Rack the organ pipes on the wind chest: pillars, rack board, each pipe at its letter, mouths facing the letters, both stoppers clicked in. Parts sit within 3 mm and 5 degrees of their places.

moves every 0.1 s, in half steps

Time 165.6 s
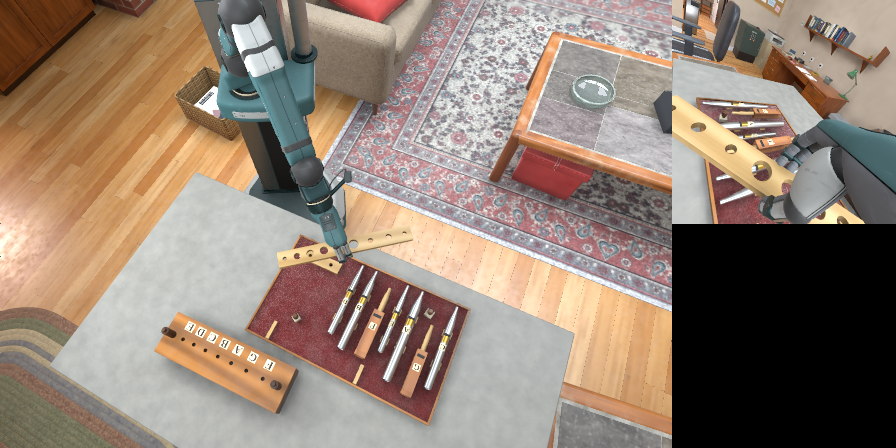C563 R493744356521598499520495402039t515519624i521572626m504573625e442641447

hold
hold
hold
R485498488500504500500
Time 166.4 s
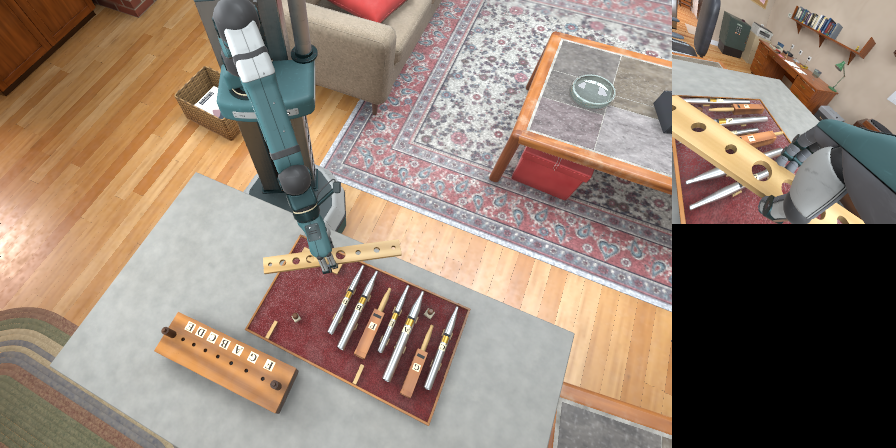C563 R482743347523597497510495401039t515519624i521572626m504573625e439642444

R422494436500520496500
R418492435499520497500
R416492434499520497500
R416492434499520497500
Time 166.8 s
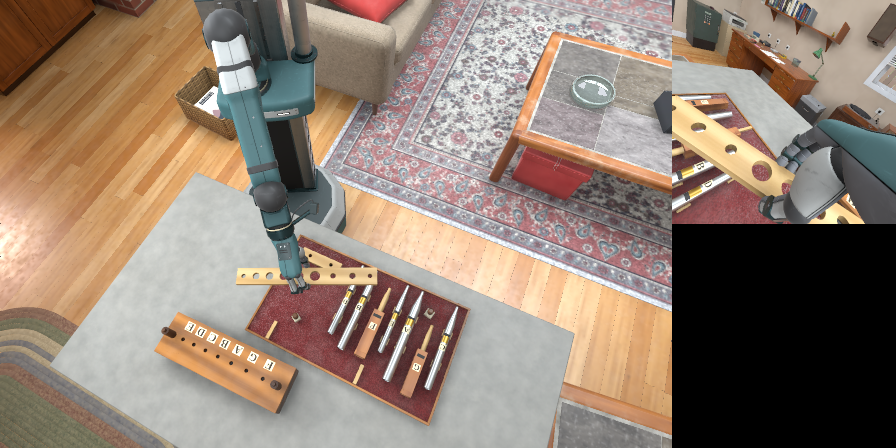C563 R466742334524597494495495400039t515519624i521572626m504573625e433645439

R416492434499520497500
R416494434499520497500
R416494434499518497500
R416492434499518497500
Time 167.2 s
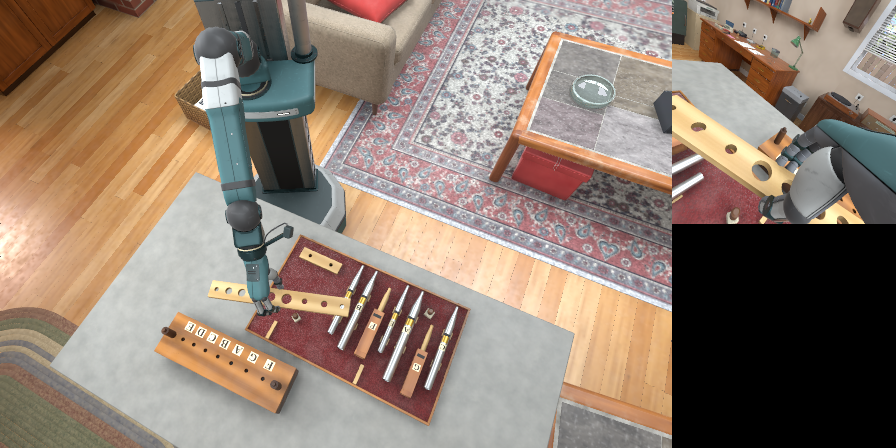C563 R451741321525596491483495402039t515519624i521572626m504573625e428651432

R415492436499518497500
R415492436499518497500
R416492434499518497500
R416492434497516497500
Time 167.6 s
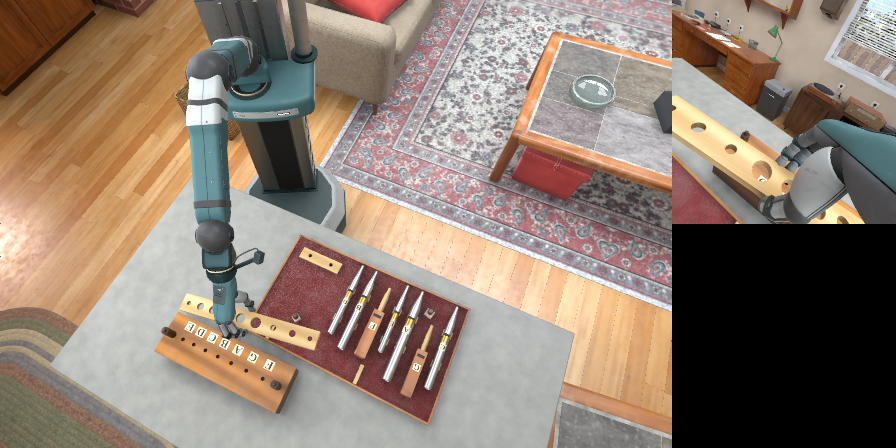C563 R431739305526596487468496405039t515519624i521572626m504573625e421659424

R419494437497516497500
R427494444499514497500
R437494452498510499500
R452494463498508499500
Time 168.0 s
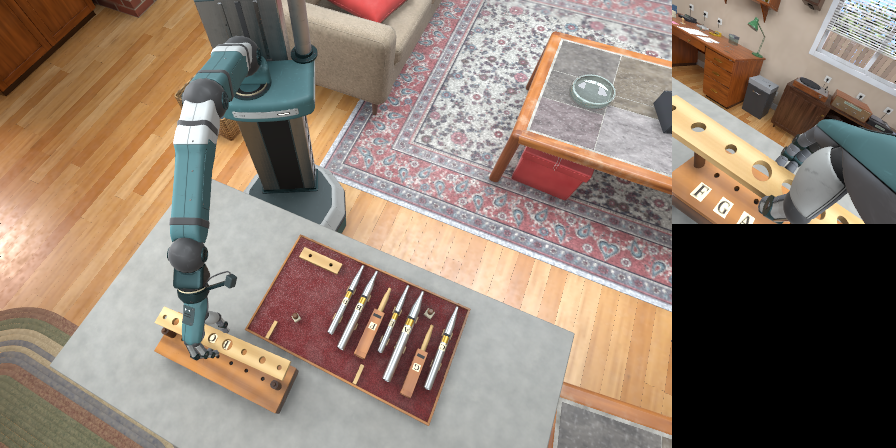C563 R417738294527595484460496408039t515519624i521572626m504573625e416672417

R465496474498506499500
R482498487
hold
hold
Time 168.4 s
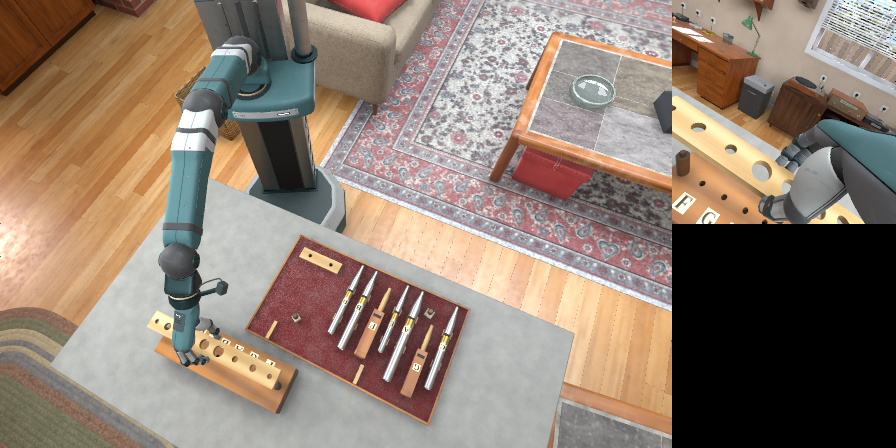C563 R414738291527595483458496409039t515519624i521572626m504573625e414677415

hold
R494506498
R489514494499500502500
R489522494
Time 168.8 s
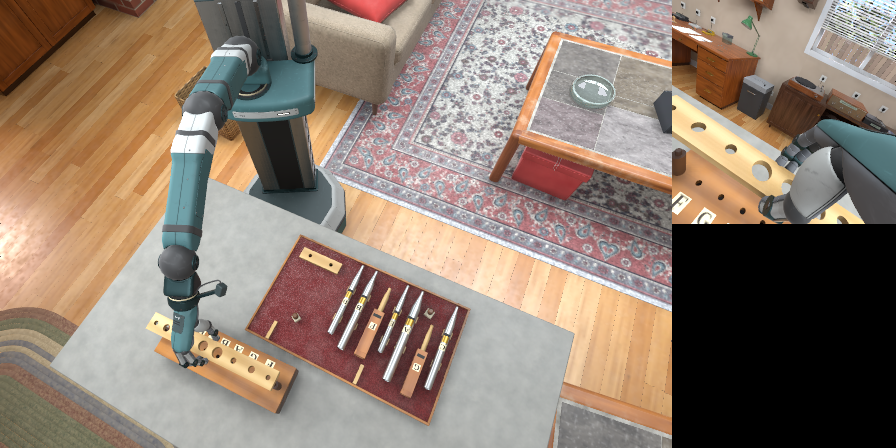C563 R412740290526595483458495409039t515519624i521572626m504573625e413679414

R493528495
R495530496
R495530496
R494530498502500501500
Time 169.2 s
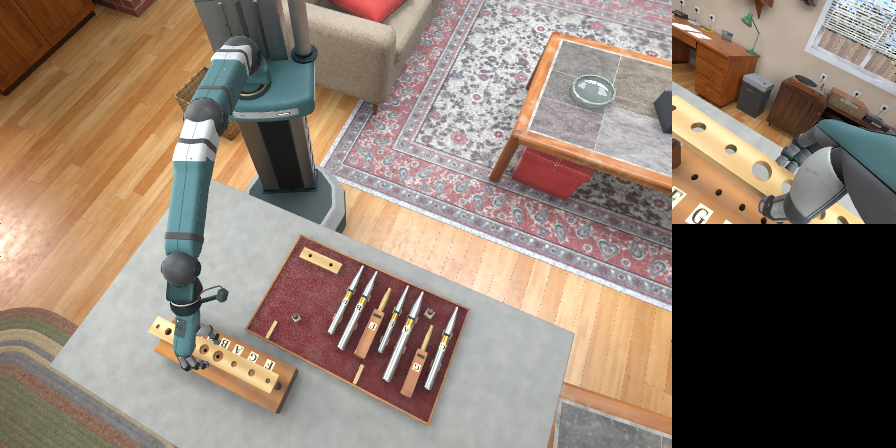C563 R411746289526595483458495409039t515519624i521572626m504573625e413683413

R496524499
R498514499
hold
hold
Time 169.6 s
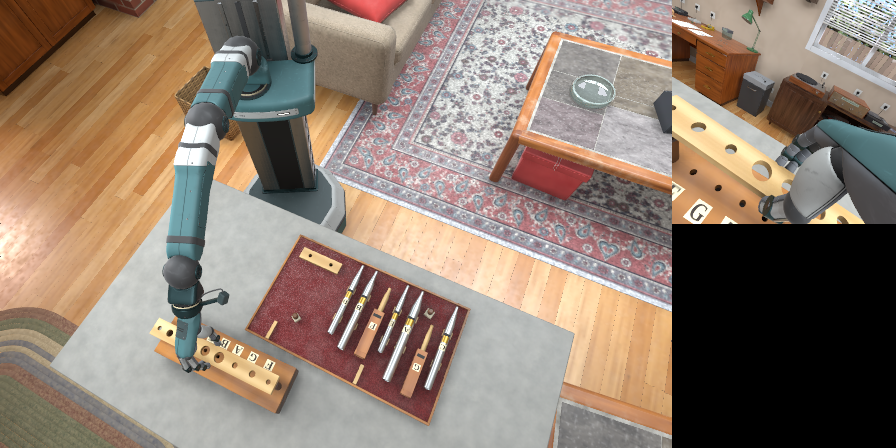C563 R411749289525595484458496409039t515519624i521572626m504573625e412685412

R502506501499498502500t501517496i499489498m501496500
R502512501
R502516501
R500514500
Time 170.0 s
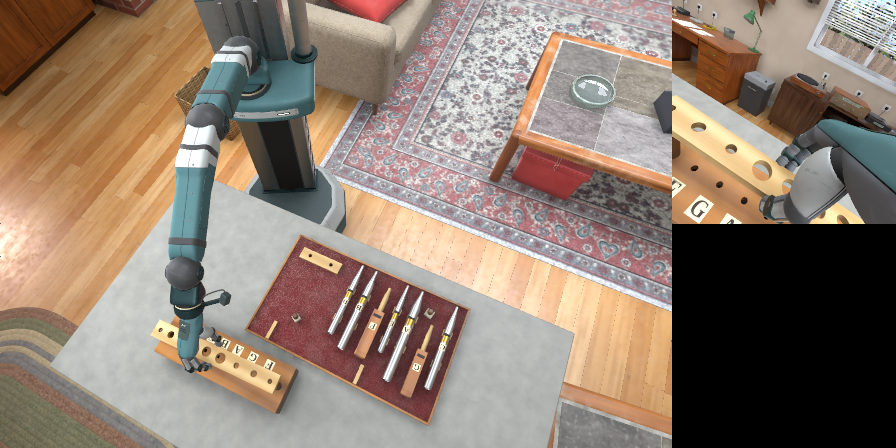C563 R411752289525596484459495409039t515520624i521573626m505574626e413686412

R500514500
R500514500
R500516500
R502514501
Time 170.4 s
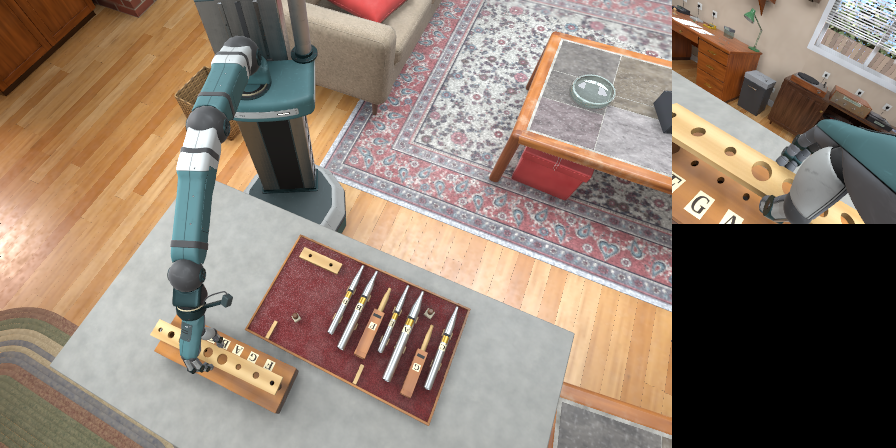C563 R411755289525596484459495409039t515520624i521573626m505574626e412688412

R502508501
hold
R500500500
hold
R500496500
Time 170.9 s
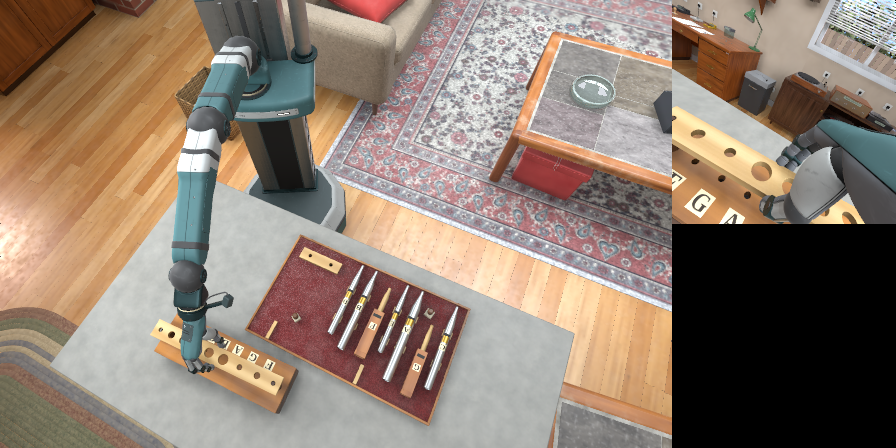C563 R411756289525596484459495409039t515520624i521573626m505574626e413688412

R500484500
R500472500
R500468500
R500472500
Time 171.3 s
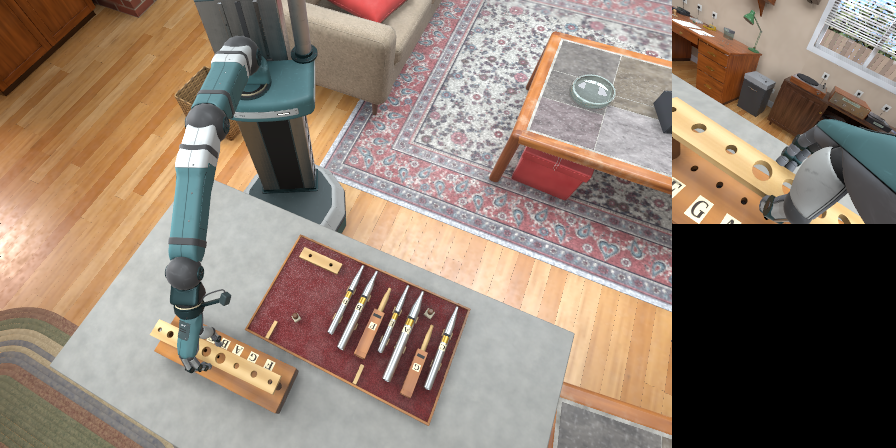C563 R411750289525595484459495409039t515520624i521573626m505574626e413686412

R500484500
hold
Rt503516497m500494498
hold
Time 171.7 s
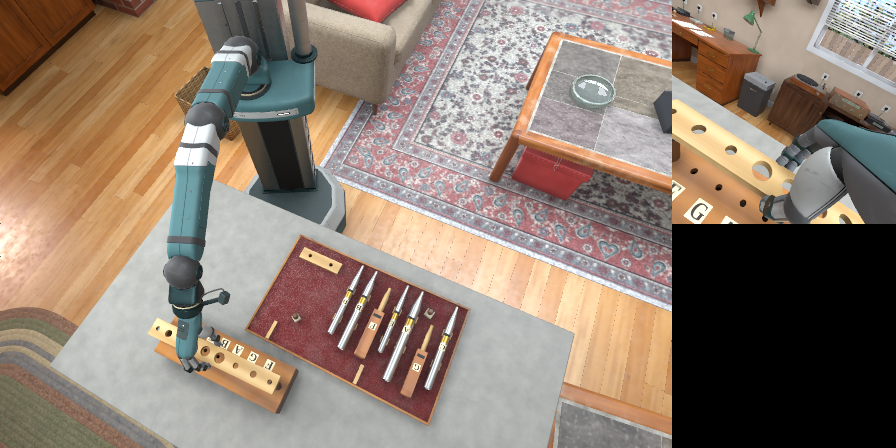C563 R411749289525595484459495409039t516519624i521573626m505574626e413685412

R502500501498500499500
R502504501498502499500
R501510503496502499500
R501514503
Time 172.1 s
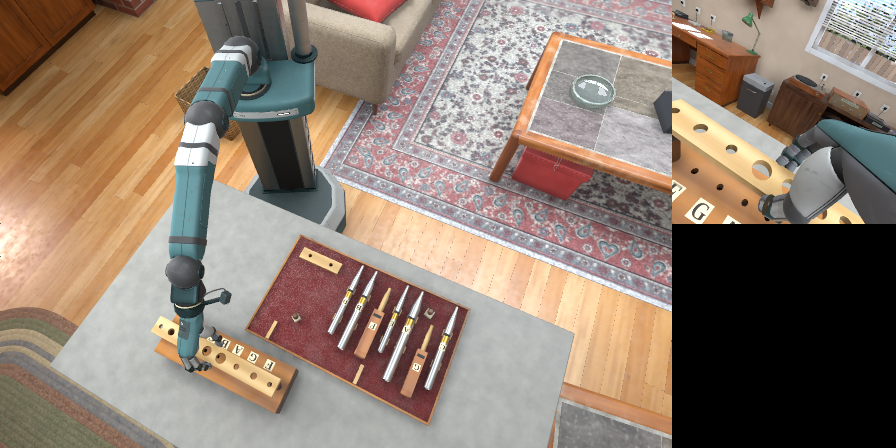C563 R411750289525595482458494409039t516519624i521573626m505573626e413684413

R501514503
R500516500
R500514500
R500514500
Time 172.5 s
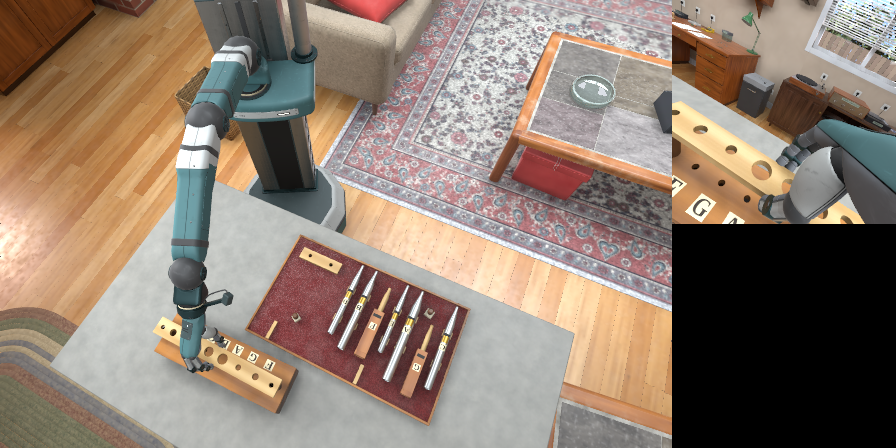C563 R411754290525595482458494409039t516519624i521573626m505573626e413685412

R500512500
Rt500516497
R500504500
hold
hold
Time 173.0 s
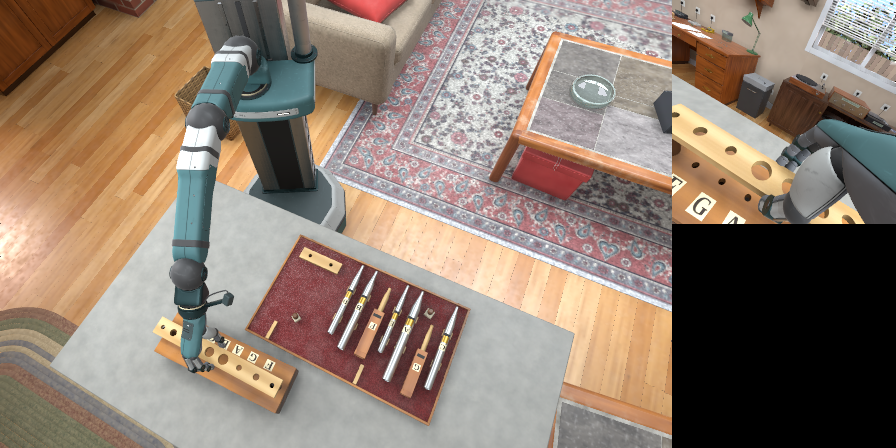C563 R411755289525595481458493409039t516519624i521573626m505573625e413686412

R500490500
R500476500
R500468500
R502470501
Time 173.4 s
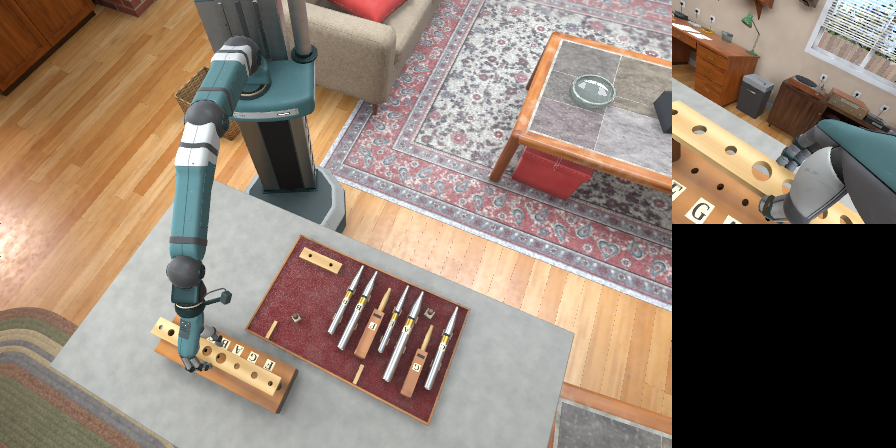C563 R411750289525595481458493409039t515519624i520573626m505573626e413684413

R500484500
R500494500
R500498500
hold
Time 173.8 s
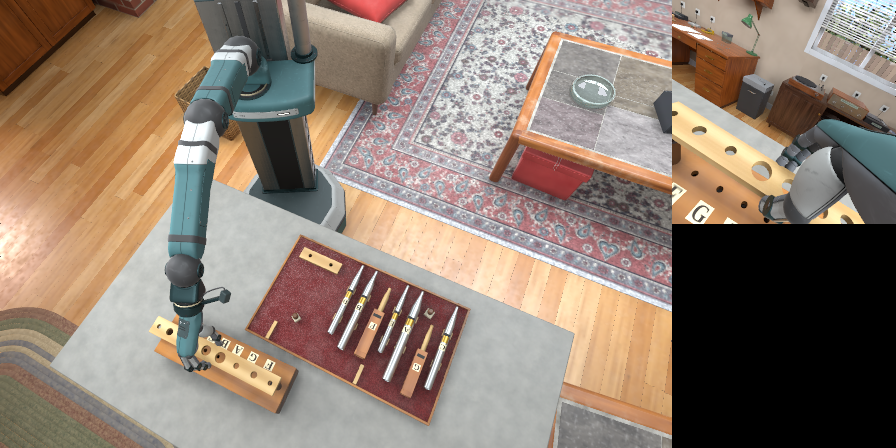C563 R411749289525595482458494409039t515519624i520573626m505573626e413683413

hold
R500504500
R500506500
R500508500
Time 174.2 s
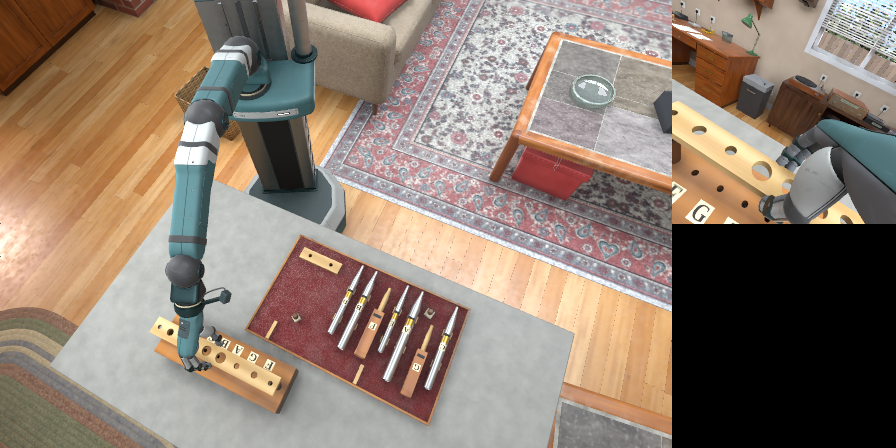C563 R411750289525595481458493409039t515519624i520573626m505573626e413684413

R500508500
R500508500502500501500
R500508500502498501500
R498508499
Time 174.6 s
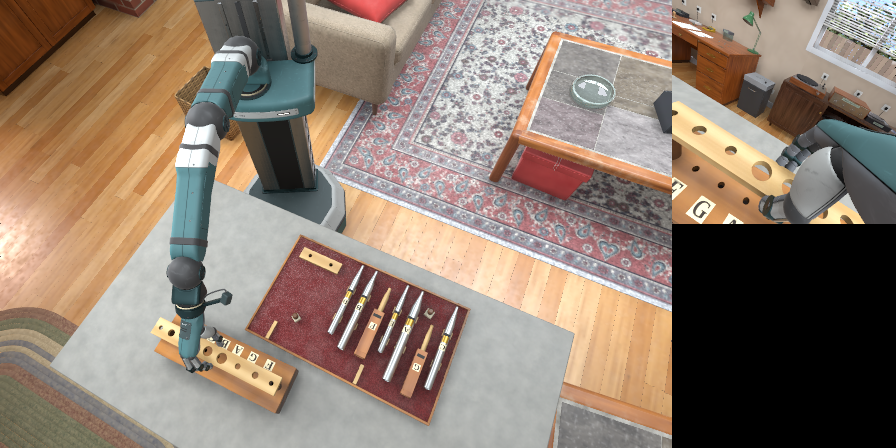C563 R411752289525595483459494409039t515519624i520573626m505573626e413685412

R498506499
R500508500
R500508500
R500508500
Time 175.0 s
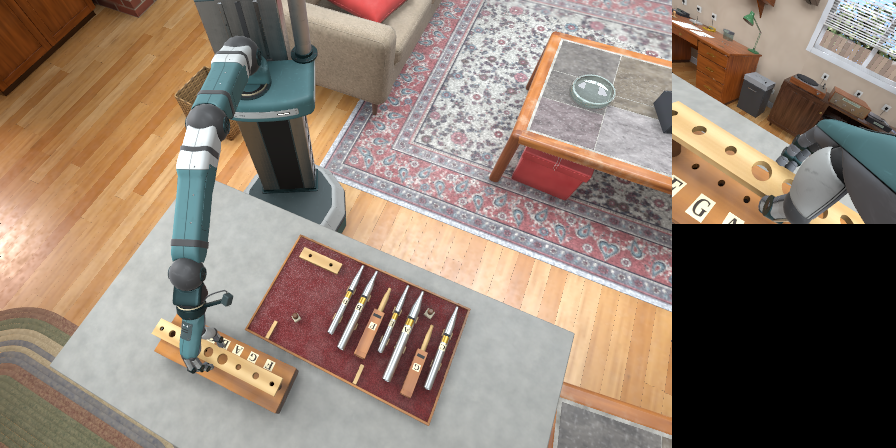C563 R411754289525595482459494409039t515519624i520573626m505573626e413686412

R500508500
R500508500
R500508500
R499508502
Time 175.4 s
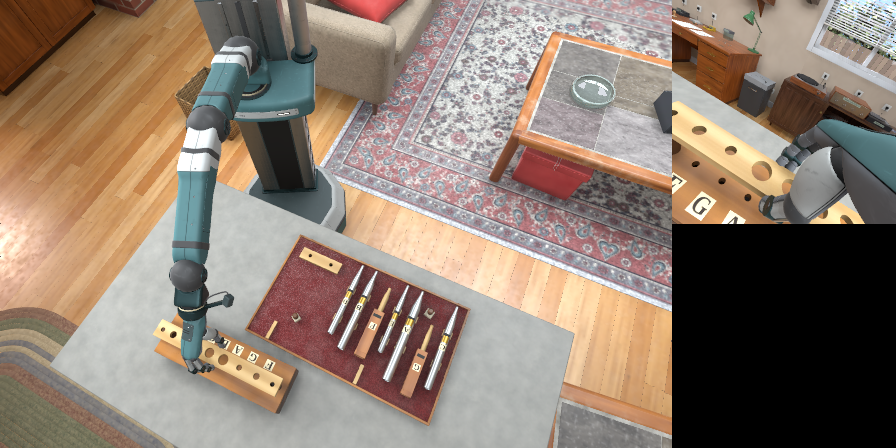C563 R411756289525595482459494409039t515519624i520573626m505573626e413687412

R499508502
R500508500
R500508500
hold
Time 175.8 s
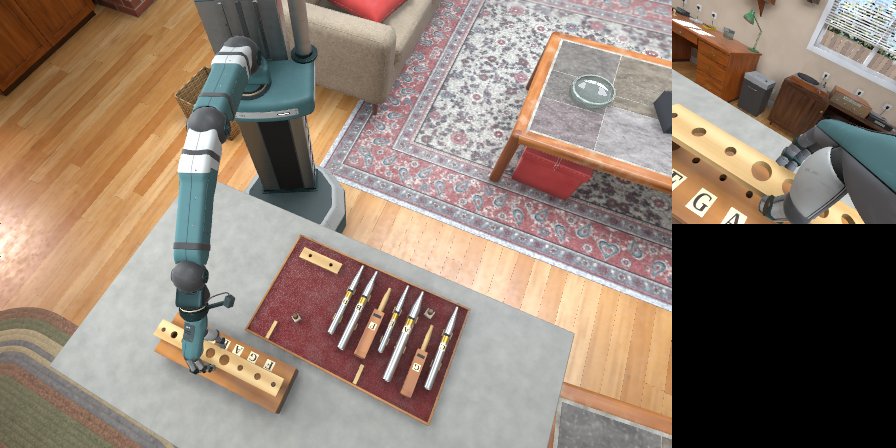C563 R411757289525595482459494409039t515519624i520573626m505573626e413688412

R500500500
R500500500502498501500
hold
R500500500500500500500
hold
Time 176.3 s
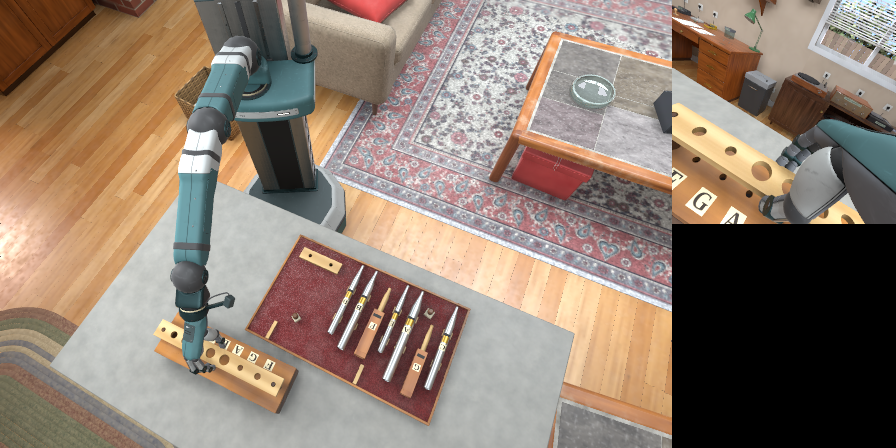C563 R411757289525595483459494409039t515519624i520573626m505573626e413689412

hold
Rt500512498i500491499m499496499
Rt500504500i500497500m500499500
Rt500499500i500501500m500501500
Rt500497500i500503500m501503500
Rt500495500i500505500m500505500
Rt500494500i500508499m500506500
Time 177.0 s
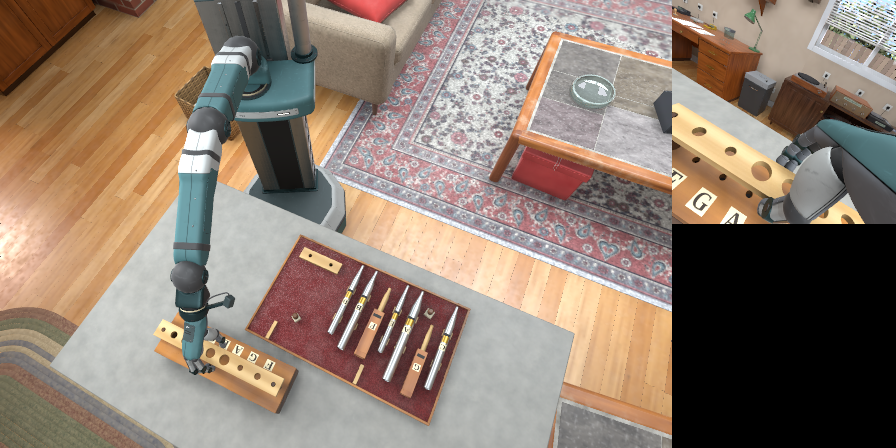C563 R411757289525595483459494409046t515516624i521576626m505576626e413689412

Rt500497500i500505499
Rm499502500
hold
Ri500499500
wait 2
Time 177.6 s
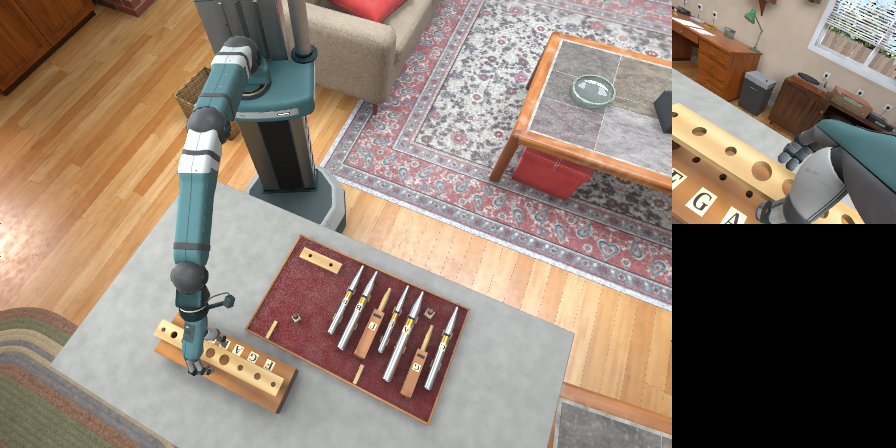C563 R411757289525595483459494409053t515513624i521580625m504580626e413689412

R500480500
R500460500
R499450502
R499456502
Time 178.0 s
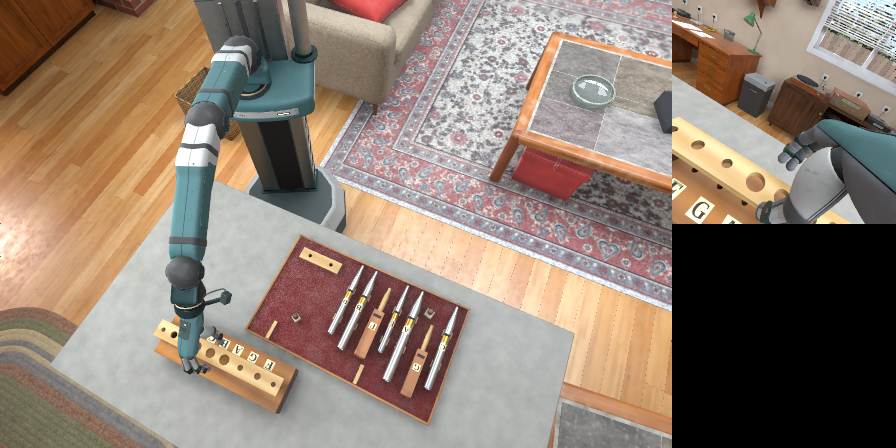C563 R411749289525595483459494409053t515513624i521580625m504580626e413685412

R498474499
hold
R500500500
hold
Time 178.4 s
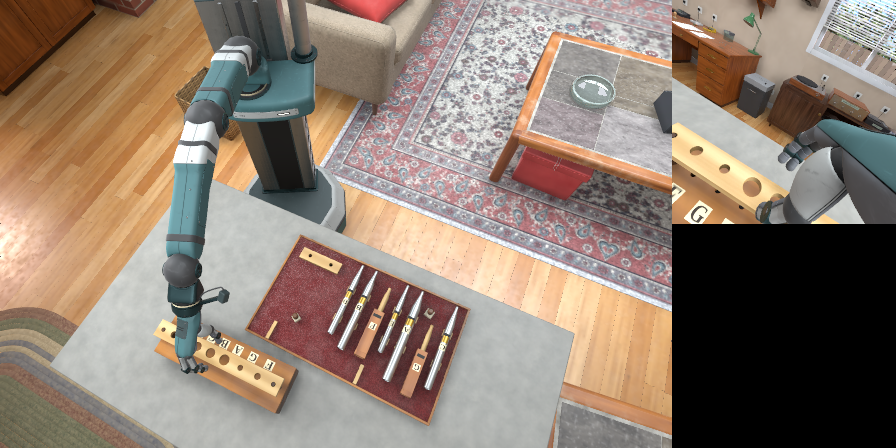C563 R411747289525595483459494409053t515513624i521580625m504580626e413684413

hold
B497500507
B492500519
R504498501 B486500534
